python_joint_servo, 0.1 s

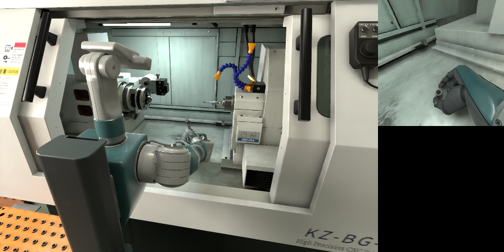R joints 67 10 -80 35 14 -46 136, 841 -126 780, 64 30 -71, 44 -90 2, 12, tips 16 28 123, 16 66 125, 6 43 69, -10 40 61, -21 39 55. Torso joints 629. Camera -407 -310 1480, 89 18 -42, 19 -98 0
arm.servo_j([1.168, 0.180, -1.398, 0.610, 0.250, -0.796, 2.373])
arm.gripper.move(0.012)
arm.move_thumb(0.016, 0.028, 0.123)
arm.move_index(0.016, 0.066, 0.125)
arm.move_middle(0.006, 0.043, 0.069)
arm.move_ring(-0.010, 0.040, 0.061)
arm.move_little(-0.021, 0.039, 0.055)
torso.move(0.629)

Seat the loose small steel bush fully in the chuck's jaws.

arm.servo_j([1.167, 0.180, -1.398, 0.611, 0.250, -0.795, 2.373])
arm.gripper.move(0.023)
arm.move_thumb(0.015, 0.020, 0.124)
arm.move_index(0.015, 0.073, 0.126)
arm.move_middle(0.006, 0.043, 0.074)
arm.move_ring(-0.010, 0.040, 0.064)
arm.move_little(-0.021, 0.039, 0.058)
